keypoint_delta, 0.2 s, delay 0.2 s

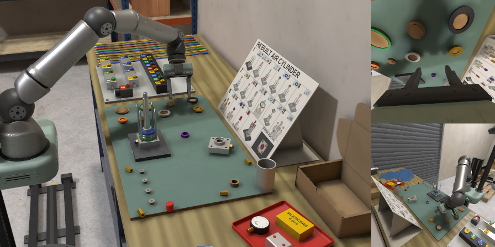R -28 719 1508, 8 83 -55, 99 0 15, 61. Base. Camera 1667, 0 49 87, 100 1 0

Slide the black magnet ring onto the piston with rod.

R511524571542501489529501531
